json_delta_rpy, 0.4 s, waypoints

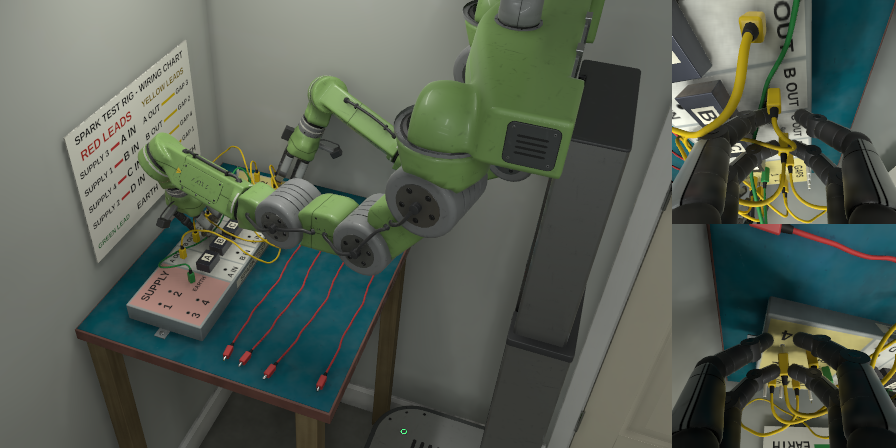R 528 -247 69, 37 12 -92, -28 96 1, 19, tips 18 -18 146, 18 17 146, -18 11 144, -18 -12 144. L 633 -29 66, -2 -37 -93, 98 -17 5, 19, tips 18 17 147, 18 -18 147, -18 -11 143, -18 12 144. Base. Camera -68 1014 1092, 27 -72 -64, -93 -36 2

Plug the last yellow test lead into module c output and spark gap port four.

{"right": {"position": {"x": -7.7, "y": -3.4, "z": -2.3}, "rotation": {"roll": -2.6, "pitch": 8.4, "yaw": -0.1}, "thumb": {"thumb_x": 0.0, "thumb_y": 0.1, "thumb_z": -0.3}, "index": {"index_x": 0.0, "index_y": 0.3, "index_z": 0.1}, "middle": {"middle_x": 0.0, "middle_y": -14.3, "middle_z": -6.3}, "ring": {"ring_x": 0.0, "ring_y": 14.6, "ring_z": -6.5}}, "left": {"position": {"x": 0.2, "y": 0.3, "z": -0.9}, "rotation": {"roll": 11.9, "pitch": -2.1, "yaw": -0.3}, "thumb": {"thumb_x": 0.0, "thumb_y": -0.3, "thumb_z": 0.1}, "index": {"index_x": 0.0, "index_y": -0.3, "index_z": 0.6}, "middle": {"middle_x": 0.0, "middle_y": 14.2, "middle_z": -5.9}, "ring": {"ring_x": 0.0, "ring_y": -14.6, "ring_z": -6.5}}, "base": {"forward": 0.1, "left": 0.0, "turn_left": 0.0}}
